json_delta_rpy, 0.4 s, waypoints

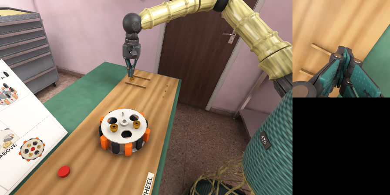R 763 -240 113, -1 -1 -100, 98 22 -1, 0. Camera 518 389 463, 18 -78 -60, -95 -30 10

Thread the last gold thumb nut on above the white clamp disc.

{"arm": {"position": {"x": 4.2, "y": -12.4, "z": -2.0}, "rotation": {"roll": 0.4, "pitch": 0.0, "yaw": -0.9}}}
